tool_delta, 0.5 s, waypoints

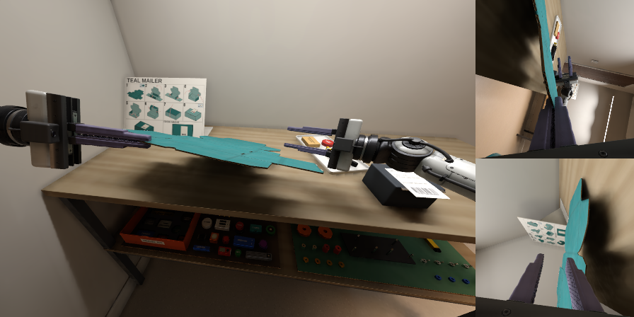R 163 217 445, -80 12 58, -16 90 -41, 39. L -196 153 295, 95 24 18, 15 -91 39, 2. Base. Head 10 34. Camera 365, 0 55 83, 100 0 0

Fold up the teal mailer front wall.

R500502500499500500500 L505513489501499498498 B500500500
